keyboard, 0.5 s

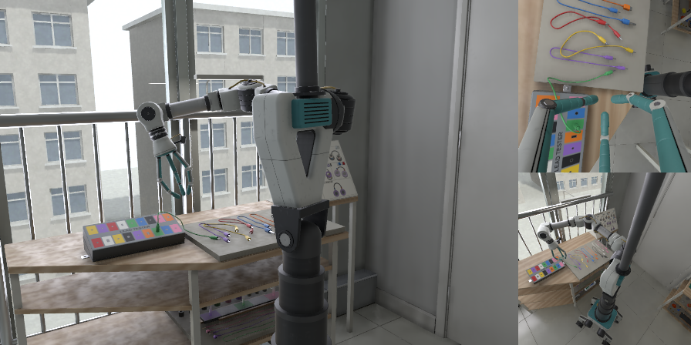R -268 342 1464, 35 94 -5, 16 -11 -98, 27, tips 0 -20 200, 17 10 200, -17 10 199. Base. Camera 533, 0 18 98, 100 1 0

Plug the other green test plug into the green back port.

> d44 f46 w22 k8 e5 l12
